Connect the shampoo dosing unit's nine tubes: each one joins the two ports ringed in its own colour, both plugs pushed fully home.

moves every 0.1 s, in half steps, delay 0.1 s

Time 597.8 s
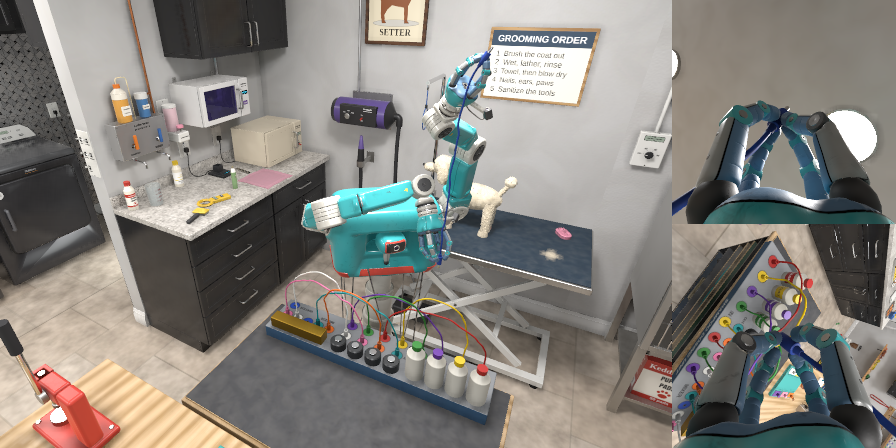C529 R573666491518580443449458425013t500489624i517500624m500515624r487500624e494641517 L582532487524420445595509530005t500505622i515500621m500486622r495500622e609607568

Rt500506499m500499499r506500499 Li468502475m502531477
Rt500500499r505500500 Li468502475m502531477
Rt500499500r505500500 Li468502475m502531477
Rt500502499i497500499m500496499r503500499 Li468502475m502531477
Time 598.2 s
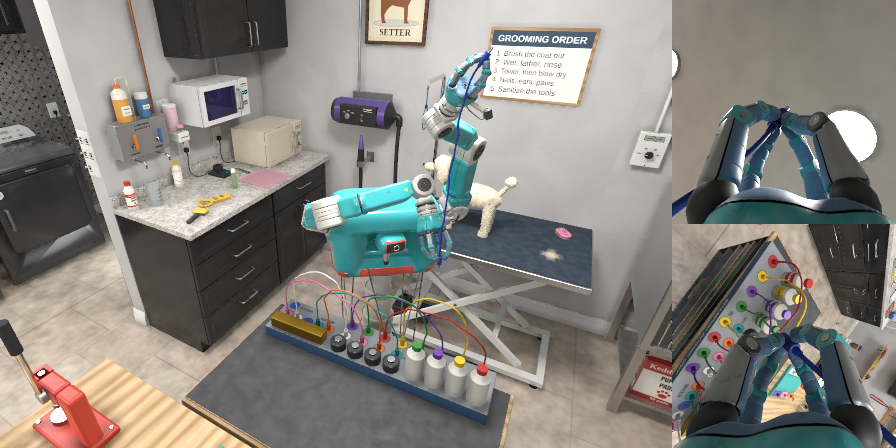C529 R573666491518580443449458425012t500491623i518500624m500516624r492500624e494641517 L582532487524420445595509530005t500505622i515500621m500486622r495500622e609607568

Rt500513494i482500491m500482491r517500489 Li468502475m502531477
Rt500522485i470500480m500470479r528500476 Li468502475m502531477
Rt500525480i464500472m500465471r533500468 Li468502475m502531477
Rt500524481i466500473m500466473r532500470 Li468502475m502531477
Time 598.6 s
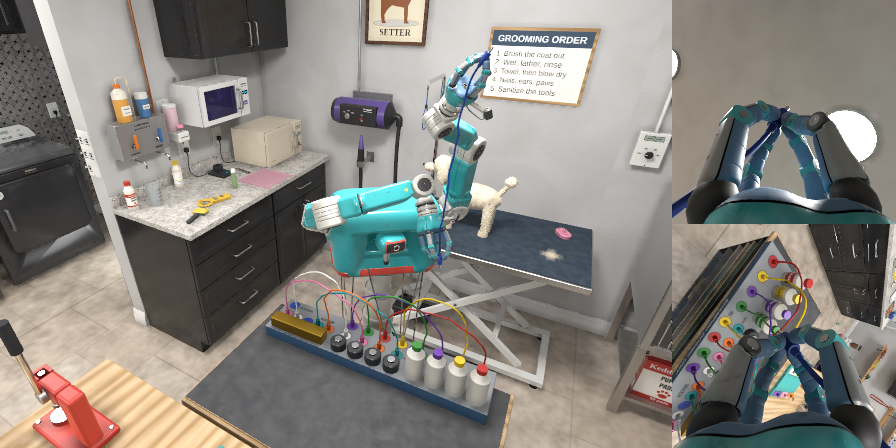C529 R573666491518580443449458425005t500494622i515500622m500513622r495500622e494641517 L582532487524420445595509530005t500505622i515500621m500486622r495500622e609607568

Ri466500474m500467474 Li468502475m502531477
Rr531500471 Li468502475m502531477
Li468502475m502531477
Li468502475m502531477
Li468502475m502531477
Li468502475m502531477
Li468502475m502531477 B500500499
Li468502475m502531477 B500500491
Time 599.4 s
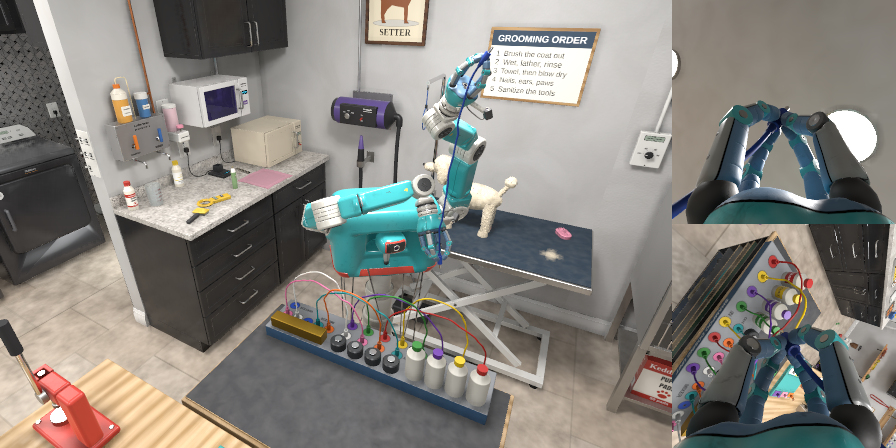C529 R573666491518580443449458425005t500494622i515500622m500513622r495500622e494641517 L582532487524420445595509530005t500505622i515500621m500486622r495500622e609607568

Li468502475m502531477 B499500479
R498496503 L498498503i468502475m502531477 B498500464
Li468502475m502531477 B498499453
R496496502 Li468502475m502531477 B498497444
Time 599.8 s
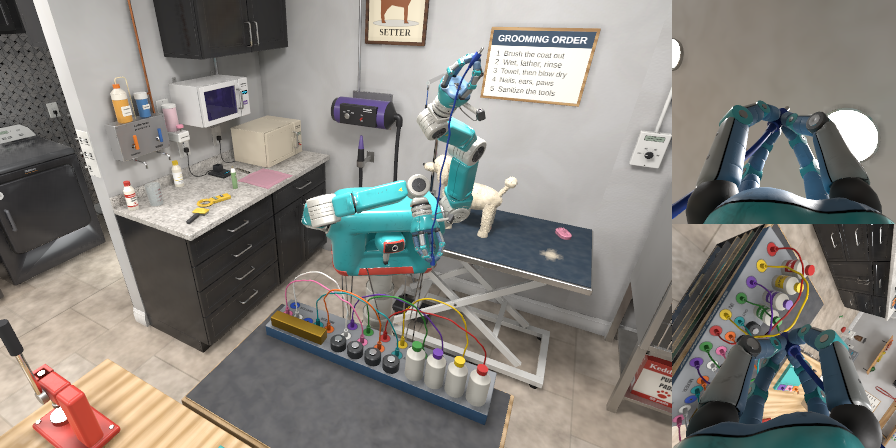C529 R564665490513580441442458430005t500494622i515500622m500513622r495500622e487641523 L572532485519420443597509521005t500505622i515500621m500486622r495500622e607607563

L498498496i468502475m502531477 B497496436
Li468502475m502531477 B497494429
Li468502475m503531477 B497492425
Li468502475m503531477 B497490425
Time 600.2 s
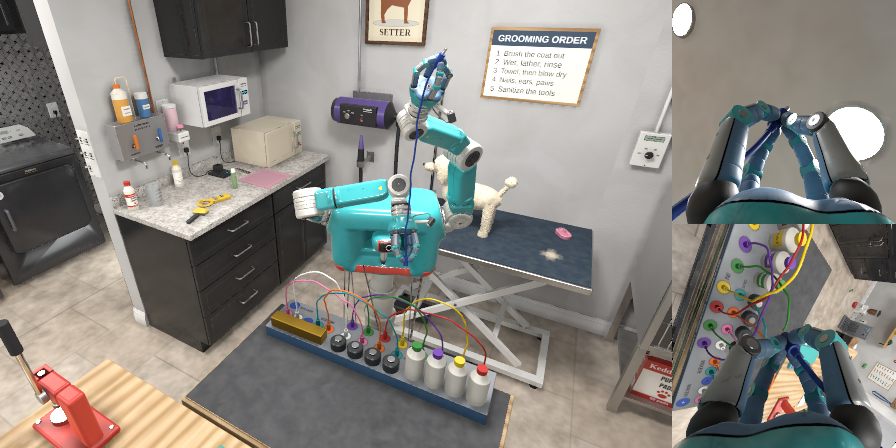C529 R543665490501580440430458443005t500494622i515500622m500513622r495500622e475641538 L550532483507420440600509501005t500505622i515500621m500486622r495500622e599607553

L498498499i468502475m503531477 B497487426
Li468502475m503531477 B496485432
Li468502475m503531477 B495483443
Li468502475m503531477 B494480450
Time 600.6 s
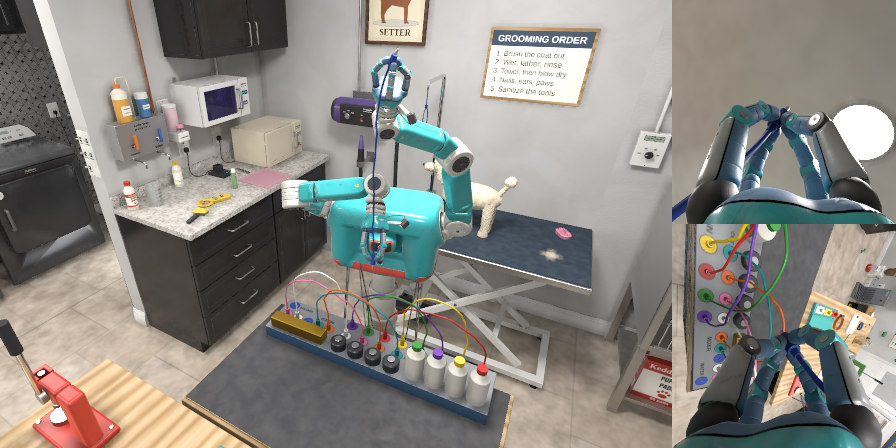C529 R522666492489580441419458459005t500494622i515500622m500513622r495500622e465641553 L527532484495420440598509480005t500505622i515500621m500486622r495500622e590607543

R502498501 Li468502475m503531477 B494478458
L500498500i468502475m503531477 B495476469
Li468503475m503531477 B496475481
R503498499502500501500 Li468503475m503531477
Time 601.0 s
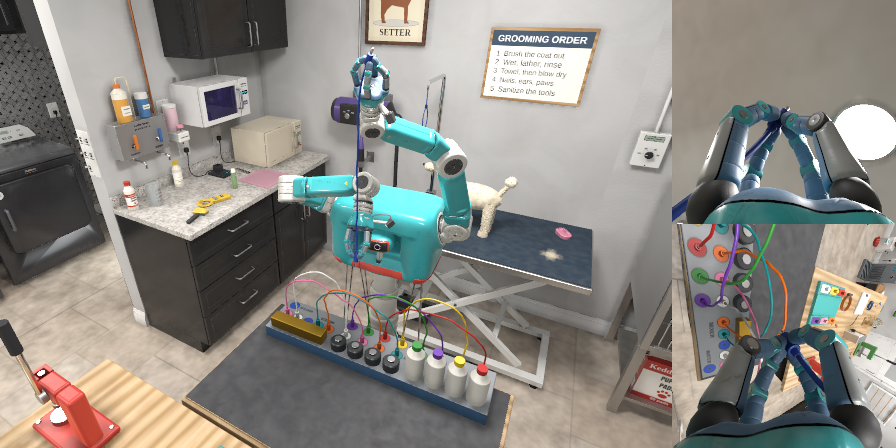C529 R512666495483580443416458466005t500494622i515500622m500513622r495500622e462641561 L517532487489420440595509471005t500505622i515500621m500486622r495500622e585607539

L508496503i468503475m503531477
Li468503475m503531477
L501496506498500499500i468503475m503531477
Li468503475m503531477
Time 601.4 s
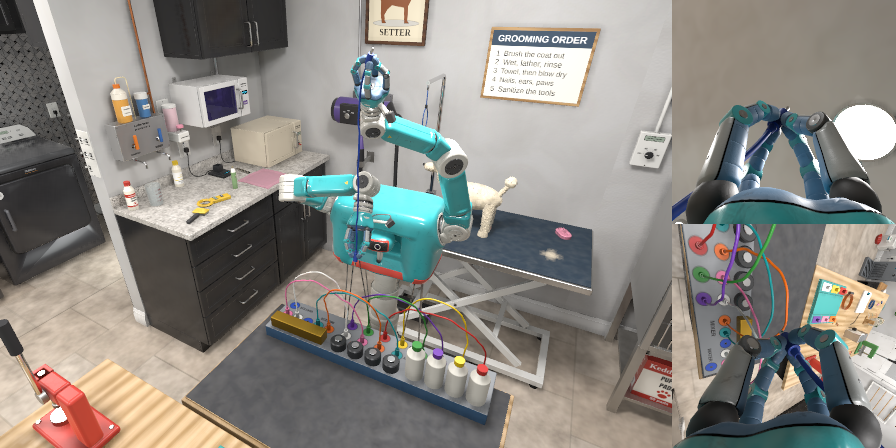C529 R513665496483580443416458466005t500494622i515500622m500513622r495500622e462641562 L518532488489420441595508471005t500505622i515500621m500486622r495500622e586607539

Li468503475m503531477
Li468503475m503531477
Li468503475m503531477
Li468503475m503531477
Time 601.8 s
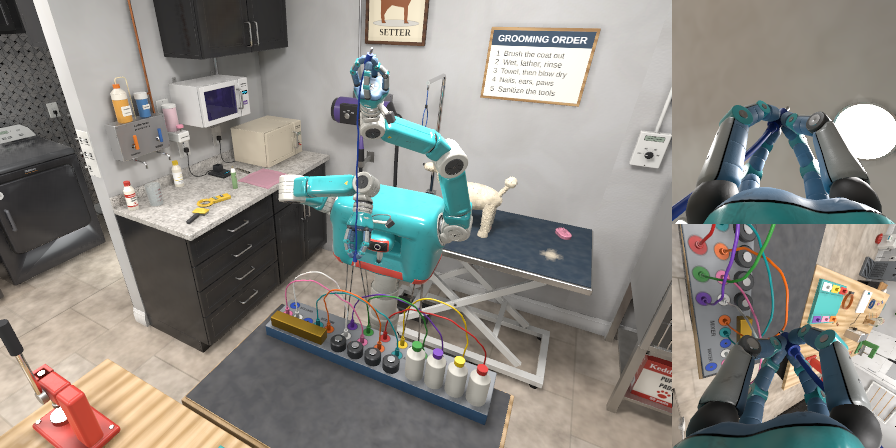C529 R513666496483580443416458466005t500494622i515500622m500513622r495500622e462641562 L518532487489420441595508471005t500505622i515500621m500486622r495500622e586607540

Li468503475m503531477
R496498507t500529474i460500462m500461462r537500458 L502506501502502501500t500472474i462502464m502538466r537500459 B500500500
R485500519t500530472i459500459m500460459r538500455 L502522504508506503500t500471472i460502461m502539463r538500455
R470502531503500499500i458500459 L501542506517510504500i460502461m502539463
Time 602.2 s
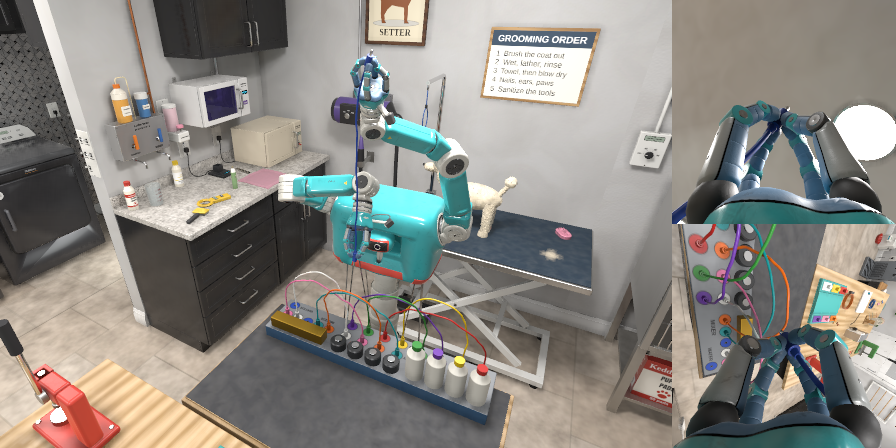C529 R511666497483580443416458466004t500495622i515500622m500512622r495500622e460641563 L518535487488422439595509469005t500504621i514500621m500487621r495500622e588606540

R459504545m500460459 L504560505523514508500i460502461m502539463
R449504552503502499500 L502578508528518511500i460502462m502539463
R440508559504502498500 L499596509534518513500i460502462m502539463
R437510564506500499500 L496604509538518515500i460502462m502539463
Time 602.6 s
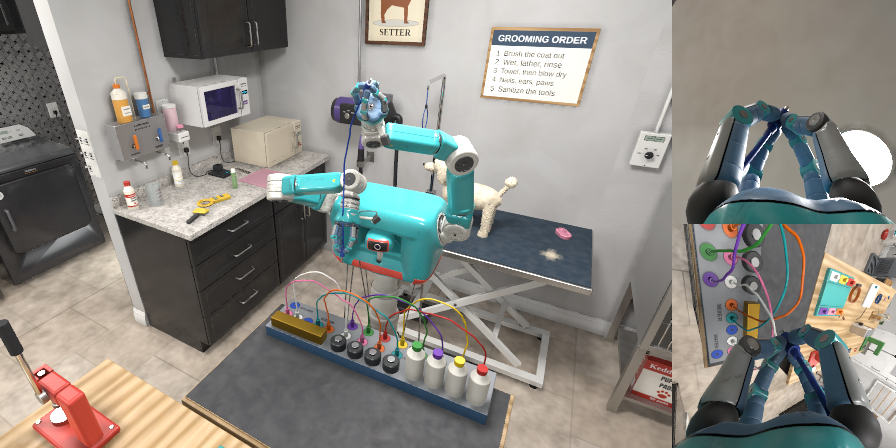C529 R500668508483582445415460466004t500495622i515500622m500512622r495500622e447643569 L518553488485435425589524462004t500504621i514500621m500487621r495500622e596604540

R435510565506500499500 L495604511540518519500i460502461m502539463
R435508565506500499500e435508558 L493602514540516519500i460502461m502539463
R435508565506502499500 L492602516539512521500i461502462m502539463
R434508567506502499500 L488602518540512524500i461502462m502539463e488512471
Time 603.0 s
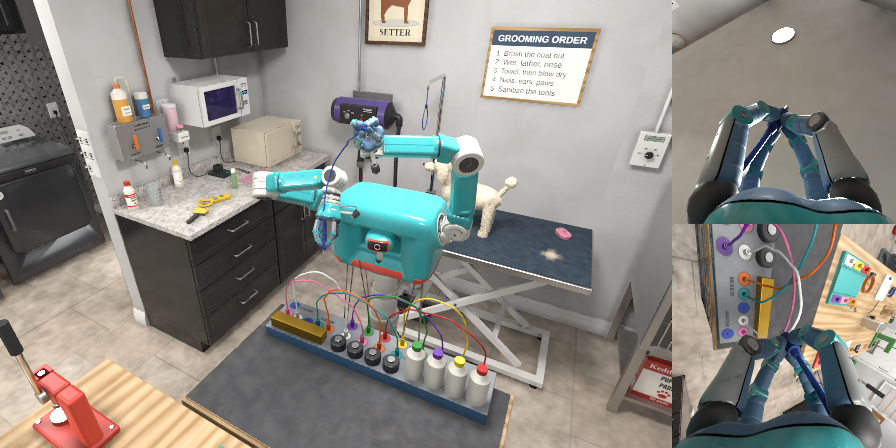C529 R486670522484584448415462464004t500495622i515500622m500512622r495500622e433645582 L517577491484458411579549463004t500504621i514500621m500487621r495500622e598605538

R435510565506500499500 L484598521540510524500i461502462m502539463e481514466
R437510564506500499500 L482598520540508524500i460502462m502539463e477512477
R435508565506500499500 L481596526538508525500i460502462m502539463
R434508567506502499500 L480596530538506525500i461502462m502539463
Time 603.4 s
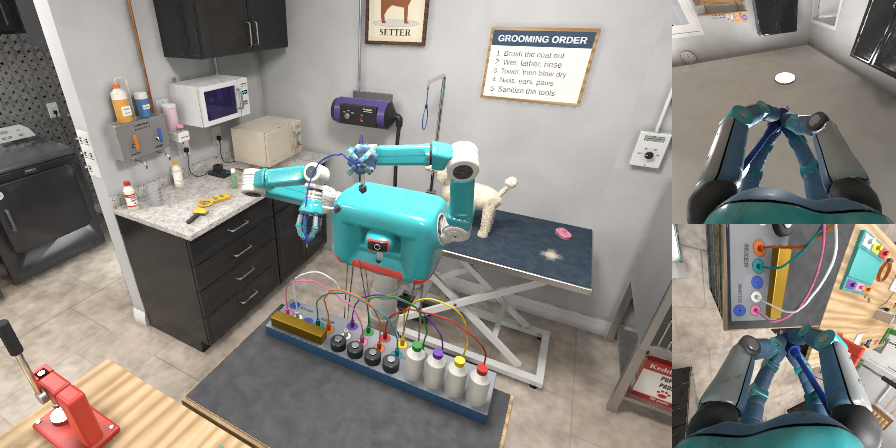C529 R471673537485586451414464463004t500495622i515500622m500512622r495500622e421650599 L513600495483483403565572476004t500504621i514500621m500487621r495500621e593607532

R435508565506502499500 L477594531538506525500i460502461m502539462e469512492
R437510564506500499500 L474596528538506525500i461502461m502539462e468512494
R437510564506500499500 L473594530538504525500i461502461m502539462
R434508564 L472594532540502526500i461502461m502539462
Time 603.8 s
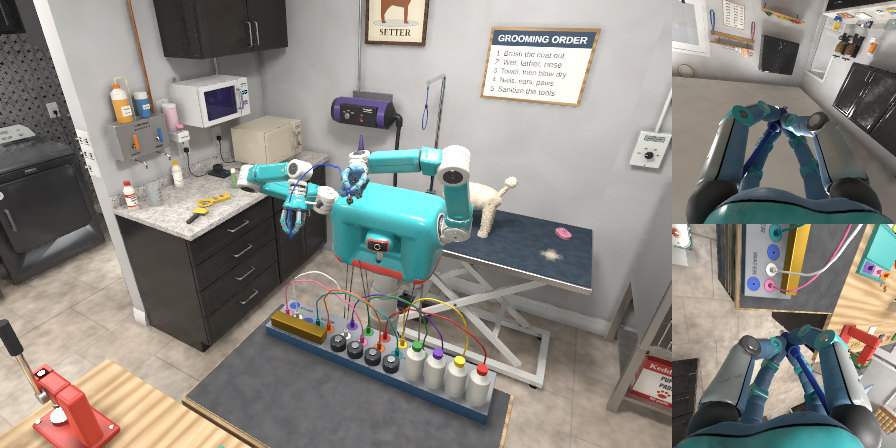C529 R457676551486588455414467462004t500495622i515500622m500512622r495500622e414654621 L507623502480509402549587498004t500504621i514500621m500487621r495500621e586610530

R434508564504502498500 L471594533541500525500i461502461m502539462
R435510565506502499500 L469596532540500524500i461502461m502539462
R435510565506500499500 L468596534540500524500i461502461m502539462
R437514564506500499500 L469596532541500522500i461502461m502539462
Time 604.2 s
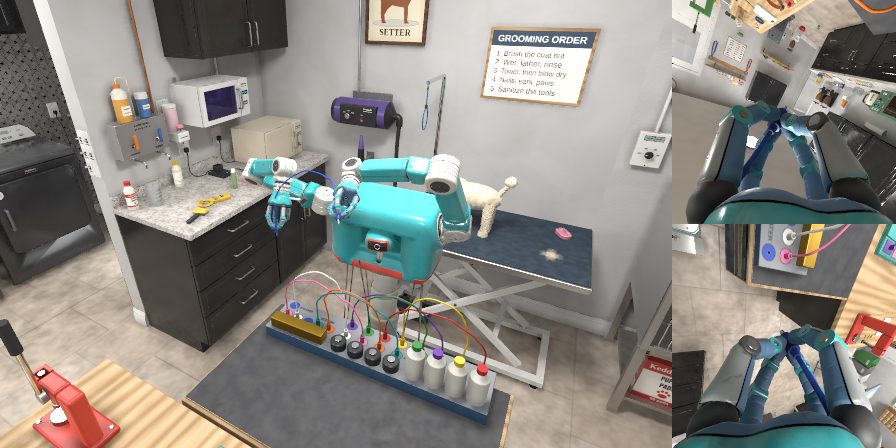C529 R442679566487590458413469461004t500495622i515500622m500512622r495500622e417656648 L501645509476534409533591526004t500504621i514500621m500487621r495500621e577617525

R438518562506500499500 L469596530540498519500i461502461m502539462
R440530554506500499500 L470596528538498518500i461502461m502539462
R446546546e553492573 L469598525539498516500i461502461m502539462
R457560536503502499500e542496552 L470600523541496515500i461502461m502539462
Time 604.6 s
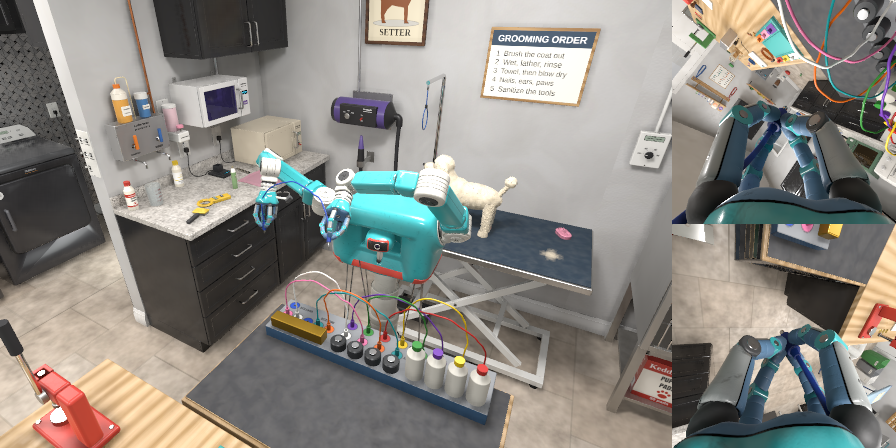C529 R429686578488591461413471461004t500495622i515500622m500512622r495500622e430653669 L494668516471557423520582553004t500504621i514500621m500487621r495500621e569626519

R469572522504502498500 L471600519539496514500i461502461m502539462
R478580512506500499500 L472602517538496511500i461502461m502539462
R485580505 L472602513538494508500i461502461m502539462
R491574499 L473602508536494507500i461502461m502539462
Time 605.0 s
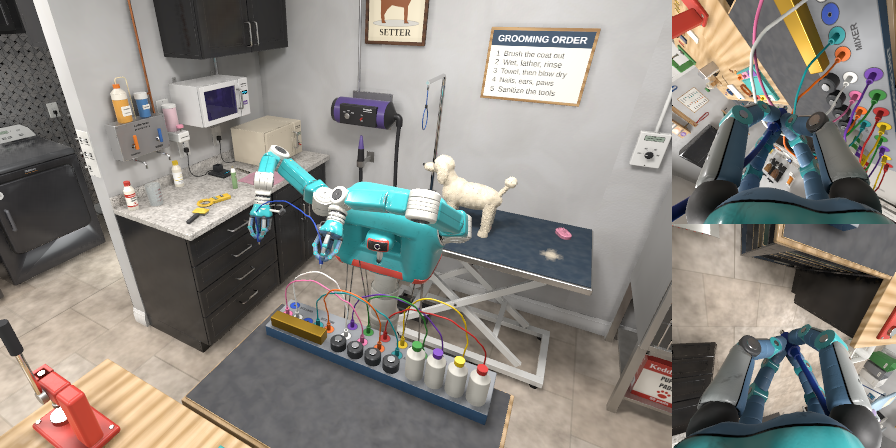C529 R423704581488592463412473460004t500495622i515500622m500512622r495500622e434652673 L487692521469575441510564576004t500504621i514500621m500487621r495500621e563639512

R496566495 L473602504534494506500i461502461m502539462
R499556494 L473602497534494503500i461502461m502539462
R499546494501500498500 L475596491532494502500i461502461m502539462
R498536496 L476586486528496502500i461502461m502539462
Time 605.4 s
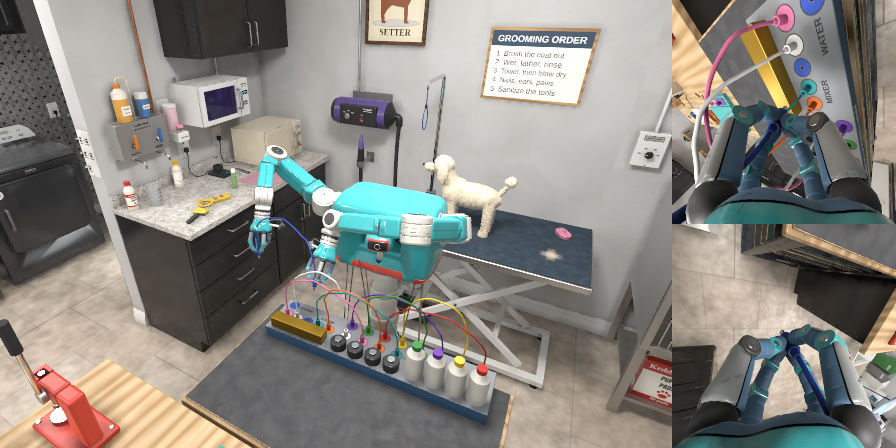C529 R422717580488592464412473460004t500495622i515500622m500512622r495500622e431653670 L481715521470587461505543590004t500504621i514500621m500487621r495500621e559655505

R499526497 L479572481522496500500i461502461m502539462
R500516500 L481560478516496498500i461502461m502539462
R502506501 L483546479513498499500i461502461m502539462
L486534481510500499500i461502461m502539462
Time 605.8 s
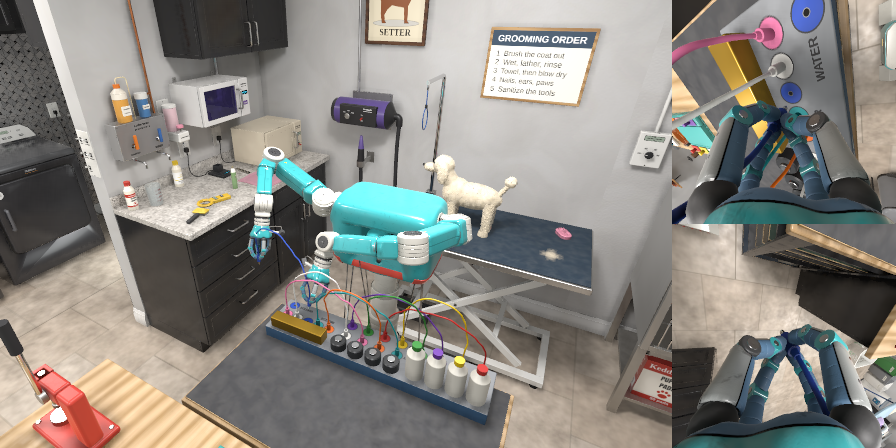C529 R422722579489593464412474460004t500495622i515500622m500512622r495500622e429653669 L477729517471592472502530595004t500504621i514500621m500487621r495500621e557666502

L490522482506500499500i461502461m502539462
L495512489503500499500i461502461m502539462
L498502496i461500462m500539461
L500498500
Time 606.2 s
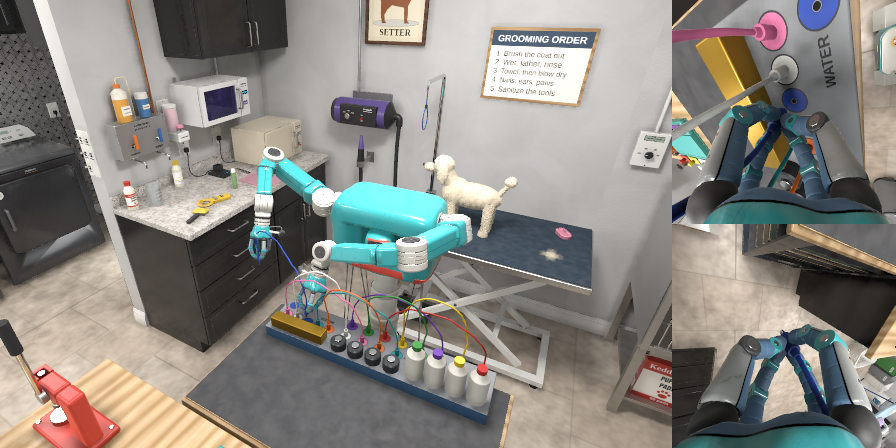C529 R422722579489593464412474460004t500495622i515500622m500512622r495500622e429653669 L475733514472593475502527596004t500504621i514500621m500487621r495500621e557669502

hold
hold
hold
hold
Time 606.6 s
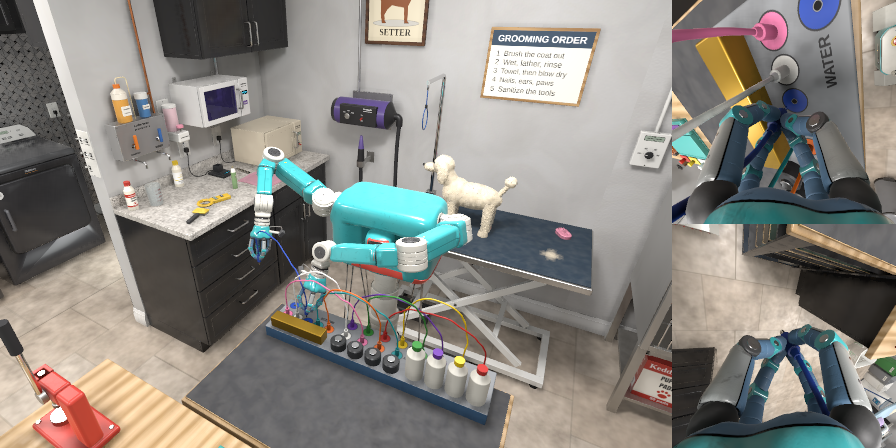C529 R422722579489593464412474460004t500495622i515500622m500512622r495500622e429653669 L475733514472593475502527596004t500504621i514500621m500487621r495500621e557669502

R498498499
hold
hold
hold
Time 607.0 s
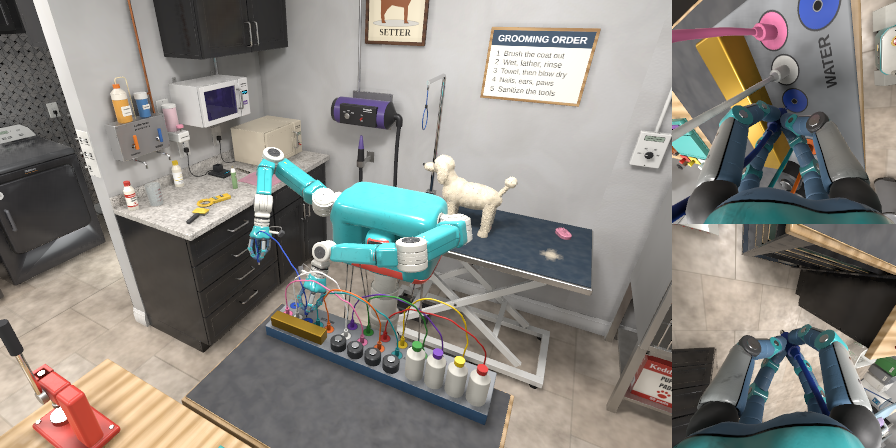C529 R422722579489593464412474460004t500495622i515500622m500512622r495500622e429654668 L475733514472593475502527596004t500504621i514500621m500487621r495500621e557669502

L501508503503498492500
L501518506506498487500
L502518504505500489500
L502514501504502493500
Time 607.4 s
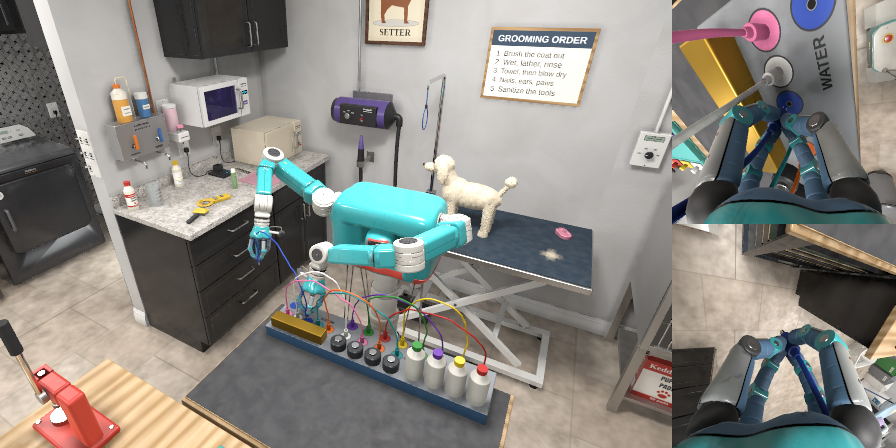C529 R422722579489593464412474460004t500495622i515500622m500512622r495500622e429654668 L475736514478595478503524597004t500504621i514500621m500487621r495500621e555672504

L503510499
L501506498500500500500
L501504498
L501504498
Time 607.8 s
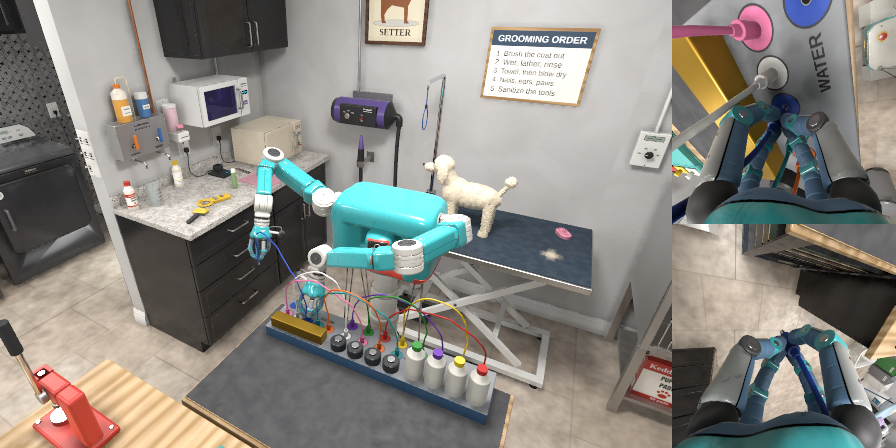C529 R422722579489593464412474460004t500495622i515500622m500512622r495500622e429654668 L476738514479595479504523597004t500504621i514500621m500487621r495500621e554673504

L503506499
L502506501
L502506501
hold
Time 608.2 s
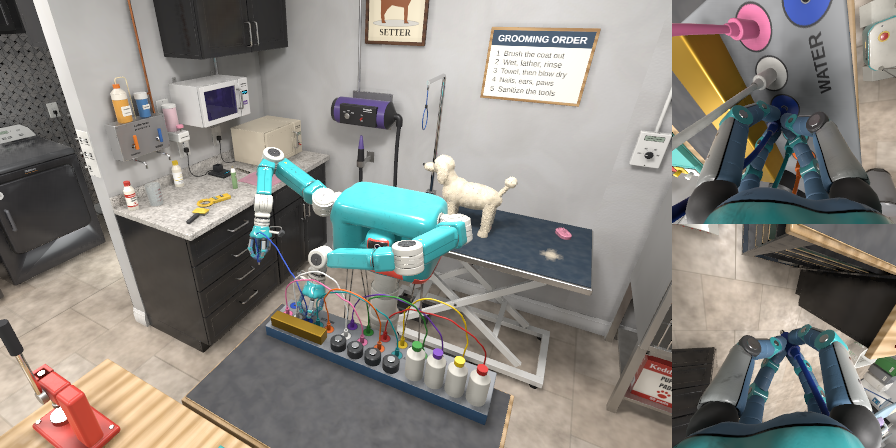C529 R422722579489593464412474460004t500495622i515500622m500512622r495500622e429654668 L476739514479595478504523597004t500504621i514500621m500487621r495500621e554673503

hold
hold
hold
hold
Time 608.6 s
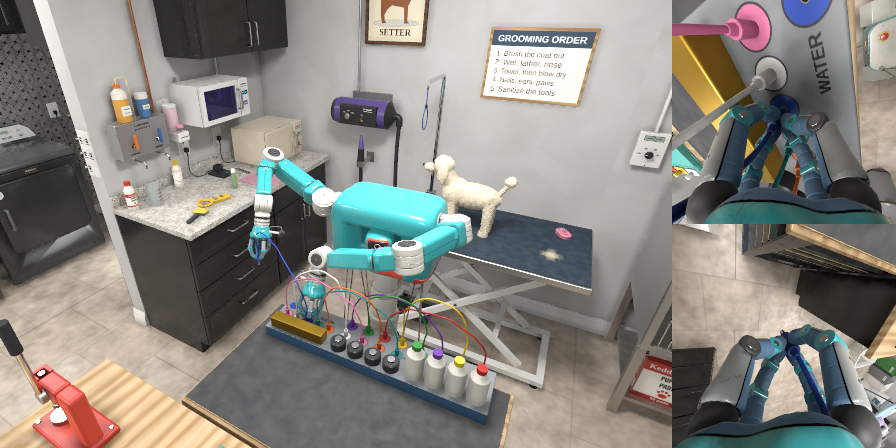C529 R422722579489593464412474460004t500495622i515500622m500512622r495500622e429654668 L476739514479595478504523597004t500504621i514500621m500487621r495500621e554673503

L502512501
L502520501
L502524501
Ri459500460 L503530499
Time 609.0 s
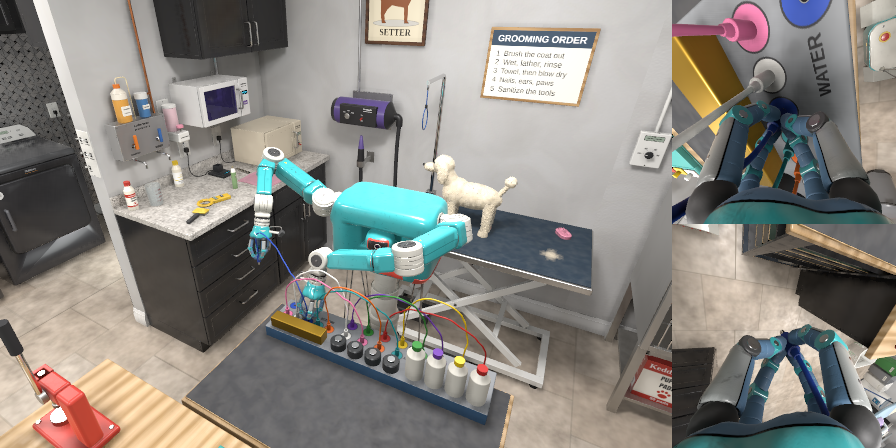C529 R422722579489593464412474460004t500495622i515500622m500512622r495500622e429654668 L476741514478595478504523597004t500503620i514500621m500487621r495500621e554674503

L501530498502500494500t500472474
L500524500503500492500i461500463m500539462
L503524499504500498500
L503526499502500504500
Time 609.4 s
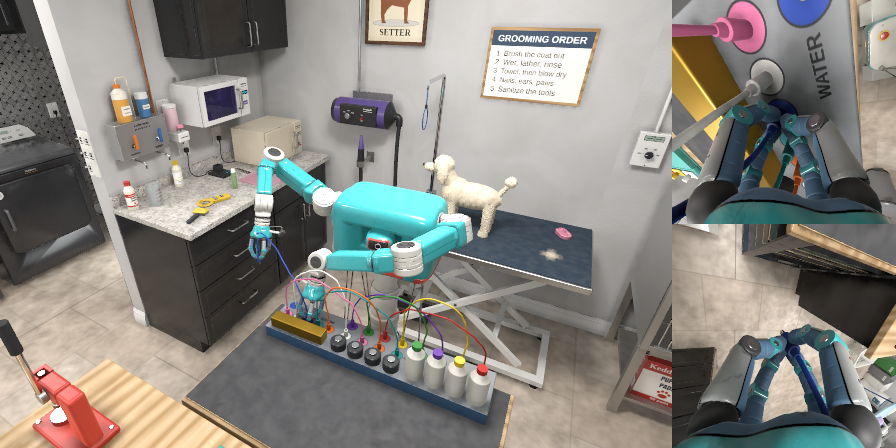C529 R422722579489593464412473460004t500495622i515500622m500512622r495500622e429654668 L476742514479595479504523597003t500503620i514500621m500486621r495500621e554675504

L504526501497500501500
L503522502495500497500
L502514501499500494500
L502506501504500493500
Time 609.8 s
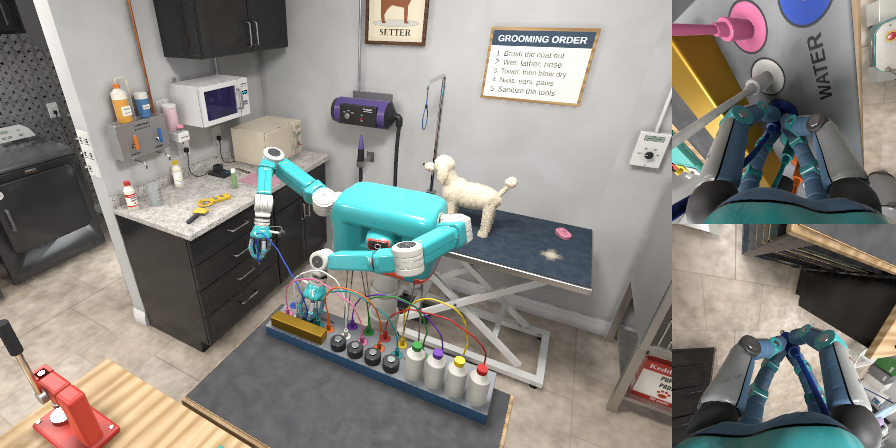C529 R422722579489593464412474460004t500495622i515500622m500512622r495500622e429654668 L476742514478594476504525597003t500503620i514500621m500486621r495500622e554675503

L502502501505500496500
L502500501
L502500501
Rm500460458
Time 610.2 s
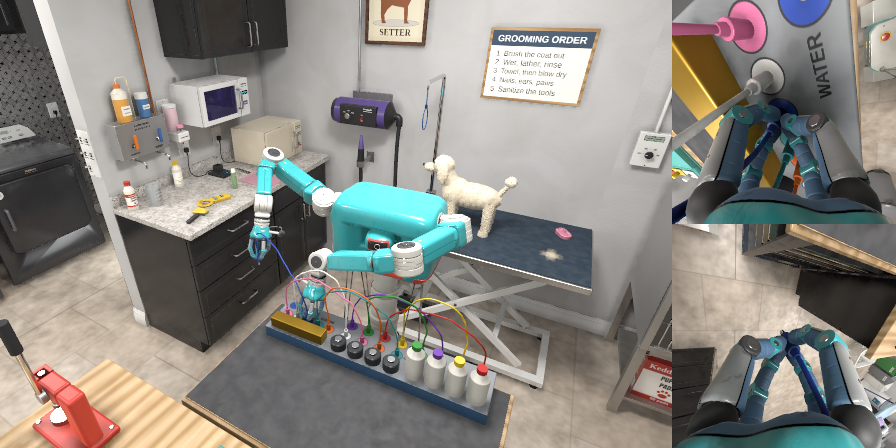C529 R422722579489593464412474460004t500495622i515500622m500512622r495500622e429654668 L476742514479595478504523597004t500503620i514500621m500487621r495500622e554675503

hold
hold
R506480499499498497500 L502498501t500476478i463500468m500537467r536500461
R509460494499496494500 Lt500491492i477500486m500523485r519500483
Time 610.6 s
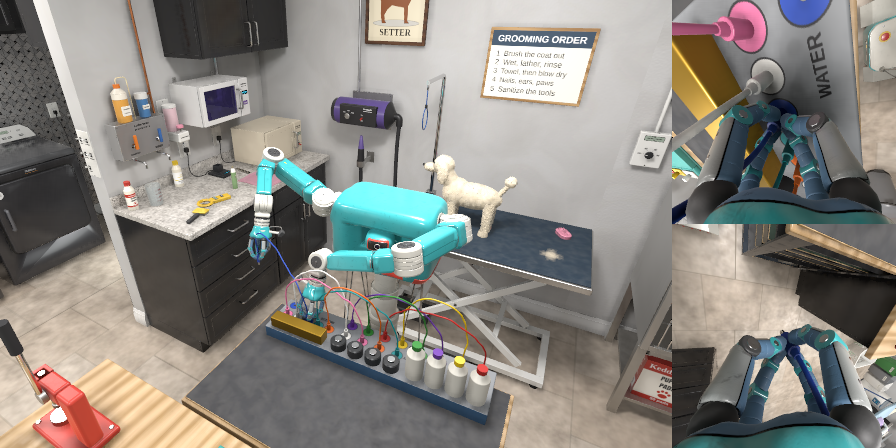C529 R422720579490593464412474460004t500495622i515500622m500512622r495500622e429653669 L476742514479595478504523597004t500503620i514500621m500486621r495500622e554675503

R514438490497492491500 Lt500511501i499500500m500500499r493500499
R518420488493488486500 Lt500518503i508500502m500491502r482500502
R521408483490486482500 Li509500502m500490502
R526404479492484480500 Lt500511502i509500502m500491502
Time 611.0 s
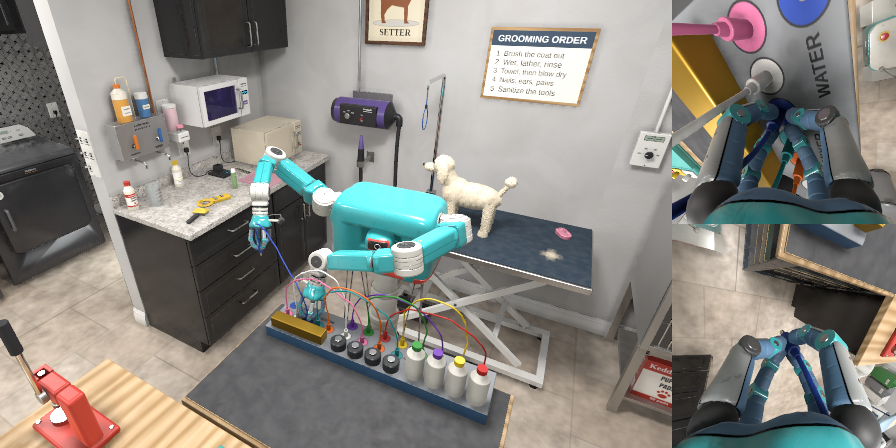C529 R426704576502591459413481454004t500495622i515500622m500512622r495500622e430653670 L476742514479595478504523597025t500519623i520500623m500480623r483500622e554675504

R531404475492480476500 L500498500i507500501m500495501
R534408474490476472500m500460459 Lm500499500r498500500
R539416470489472469500
R542428465489470466500 L502494504m500501500
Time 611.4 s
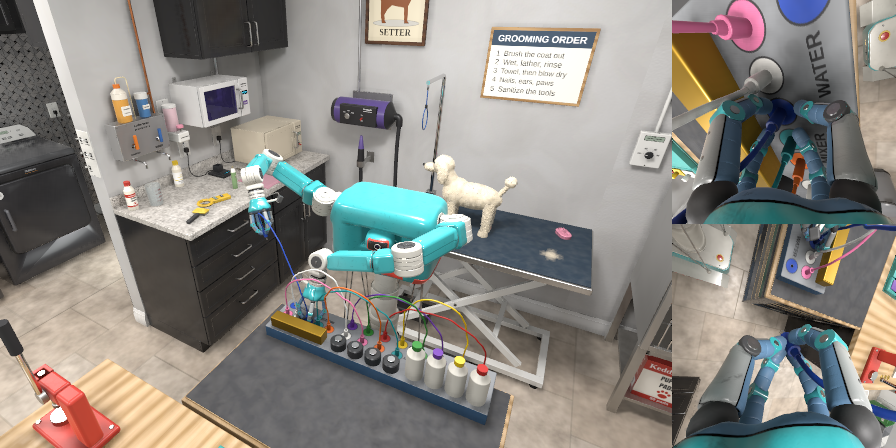C529 R434684569528585455421495439004t500495622i515500622m500512622r495500622e425655663 L476742514479595478504523597033t500523623i525500624m500476623r478500623e554675503

R543452464490470465500 L511488509i501500500
R546472463489472469500 L520478518i499500500m500501500
R547494464498488489500 L534468532i498500500
R549514465505506511500 L549460546i497500500
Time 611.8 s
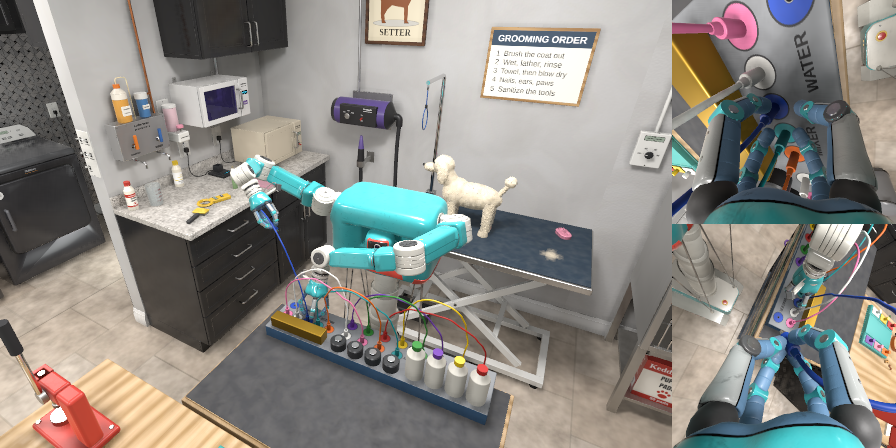C529 R445677561551575458433505426004t500495622i515500622m500512622r495500622e418658653 L480738518479595478504523597033t500523623i525500624m500477623r478500623e557671502

R554538466510520525500 L561460560
R551560466510528533500e486498452 L570464568
R545574468510528533500e485498442 L576464567
R540584469507526529500 L576462559502500501500
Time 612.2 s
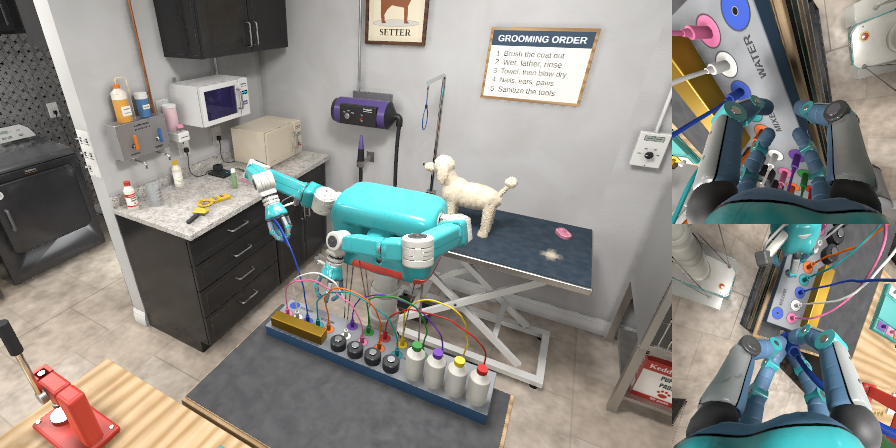C529 R455690553526587458421494439004t500495622i515500622m500512622r495500622e415658641 L495729532479595478504523597032t500523623i523500624m500477623r478500623e562663499

R534590470506522523500 L577454539e537456488
R529592471507520522500 L576444519503500499500
R523592469506518520500 L565442495
R516590468505516518500 L551446474503500499500
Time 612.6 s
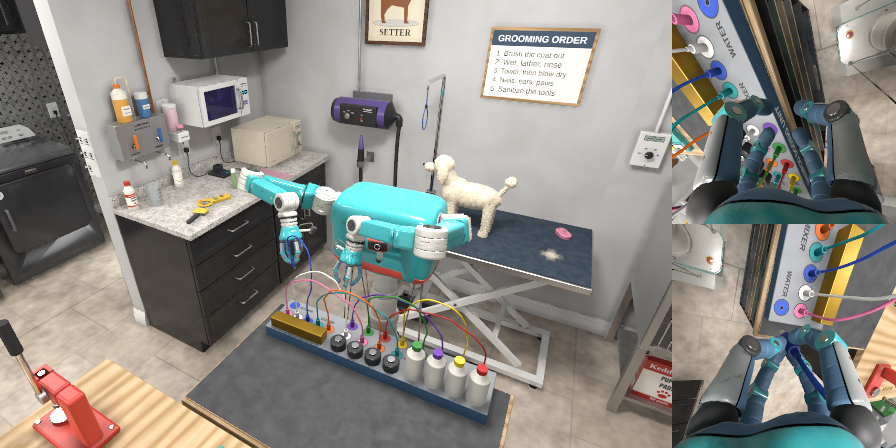C529 R461711546504592460414483451004t500495622i515500622m500512622r495500622e412662622 L511718536478595479504522597032t500523623i523500624m500477623r478500623e572654496

R508580467503514514500 L533454464
R503568466501512513500 L521466464
R499552468502508511500 L510476471500500500500
R497540472502506508500 L505482477
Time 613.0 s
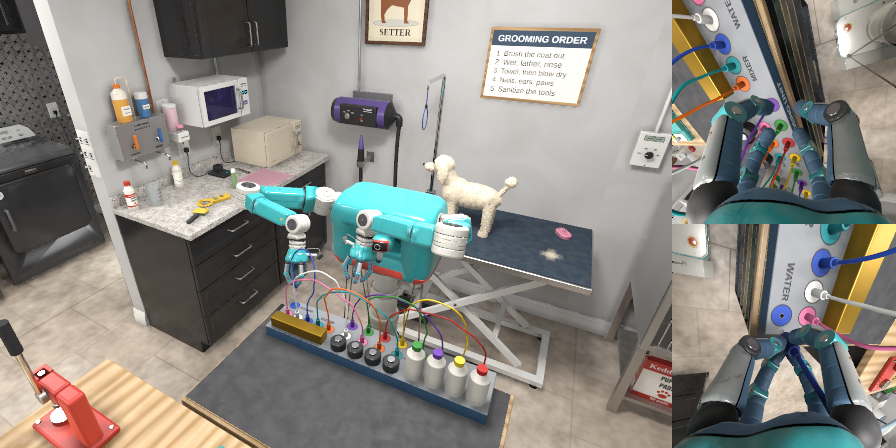C529 R462727538492593463413476458004t500495622i515500622m500512622r495500622e412670606 L516711528478596480504521598032t500523623i523500624m500477623r478500623e583651492

R495526478501504506500
R495516482501504503500 L501496498
R497506491
hold
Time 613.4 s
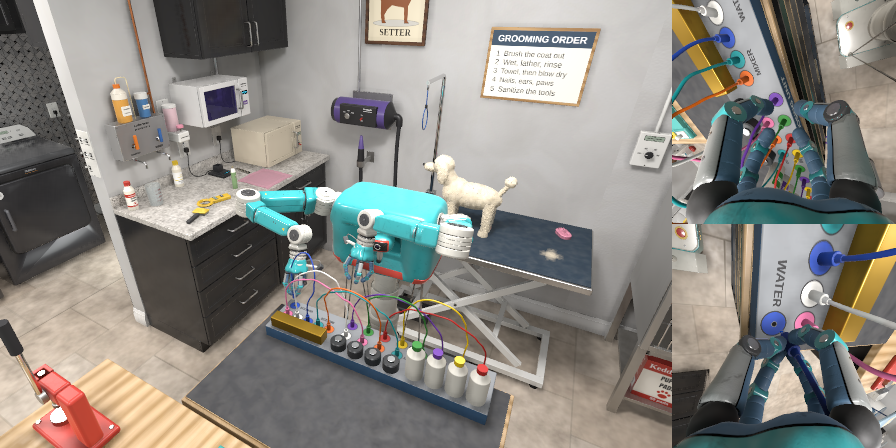C529 R460732534488593464412474460004t500495622i515500622m500512622r495500622e413673601 L516710526478596480504521598032t500523623i523500624m500477623r478500623e584651491

R502496501
hold
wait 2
R503508502504500501500
R504518505507500500500
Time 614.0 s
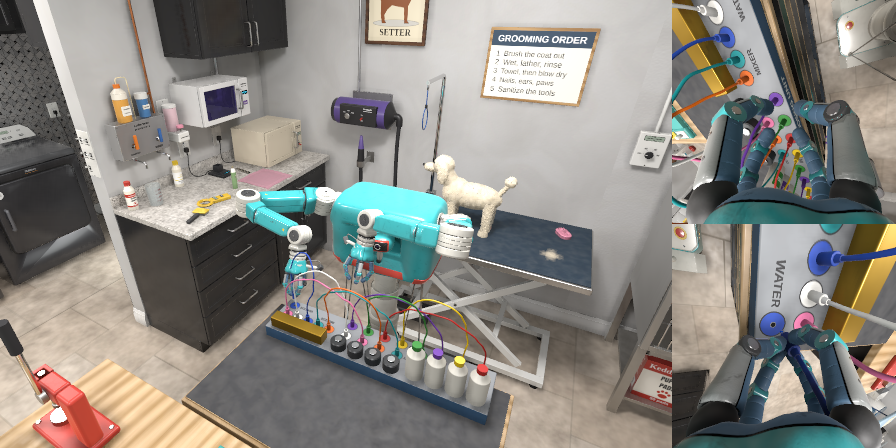C529 R460732534488593464412474460004t500495622i515500622m500512622r495500622e413674601 L516710526478596480504521598032t500523623i523500624m500477623r478500623e584651491

R504520505507500500500
R501516503
R499512502
R499506502
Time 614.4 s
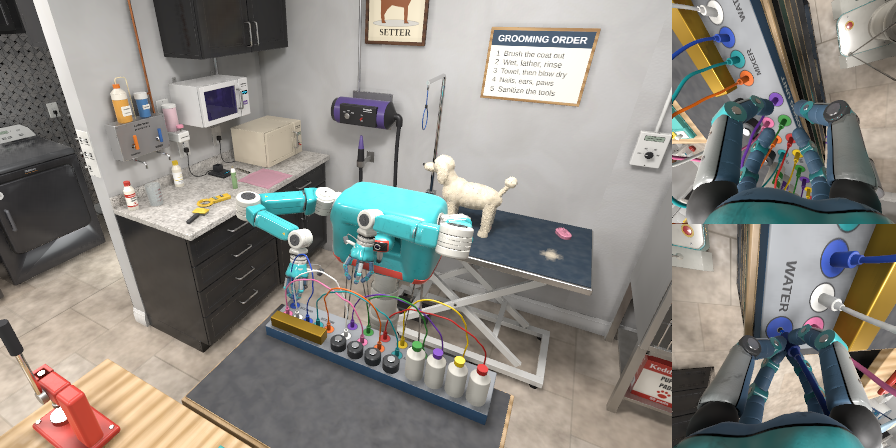C529 R461737535488594468412475459004t500495622i515500622m500512622r495500622e413676599 L516710526478596480504521598032t500523623i523500624m500477623r478500623e584651491

R497504501
R497504501
R500504500
R502506501
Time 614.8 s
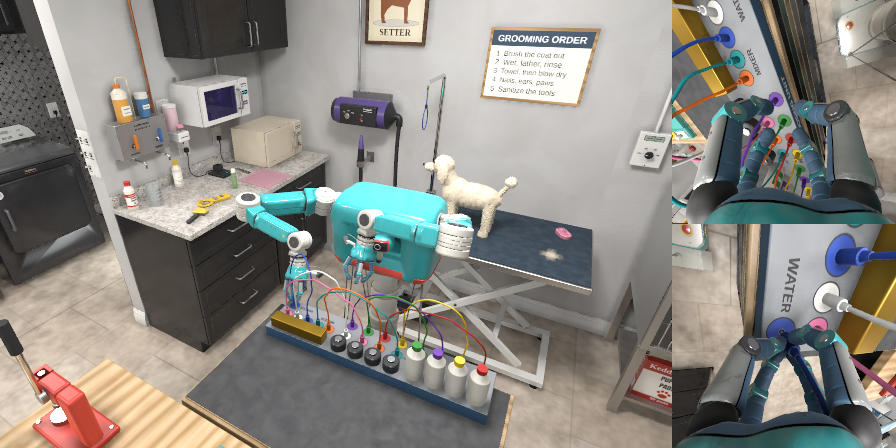C529 R460738535488594468412475459004t500495622i515500622m500512622r495500622e413677599 L517710527478596480504521598032t500523623i523500624m500477623r478500623e584651491

hold
hold
hold
R502512501
